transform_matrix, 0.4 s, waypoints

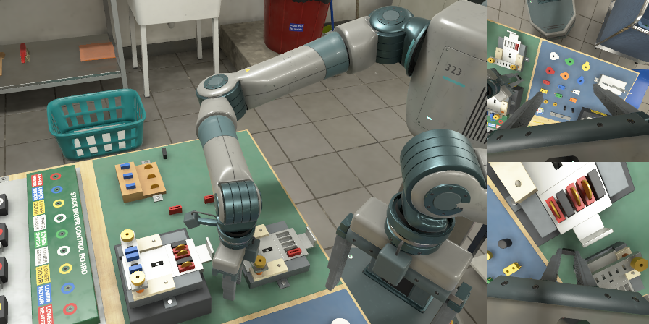R 658 -189 23, 0 0 -100, -91 -42 0, 31. L 682 93 294, 0 0 -100, 0 100 0, 128. Base. Camera 1069 154 845, -58 -48 -66, -67 74 5
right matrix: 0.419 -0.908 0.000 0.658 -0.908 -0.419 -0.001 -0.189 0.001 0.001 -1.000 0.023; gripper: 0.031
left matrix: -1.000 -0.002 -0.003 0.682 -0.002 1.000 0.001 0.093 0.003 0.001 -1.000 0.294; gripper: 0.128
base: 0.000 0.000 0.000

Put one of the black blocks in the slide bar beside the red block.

right matrix: 0.566 -0.824 0.007 0.645 -0.824 -0.566 0.018 -0.188 -0.011 -0.015 -1.000 0.089; gripper: 0.000
left matrix: -1.000 -0.002 -0.002 0.683 -0.002 1.000 0.001 0.093 0.002 0.001 -1.000 0.294
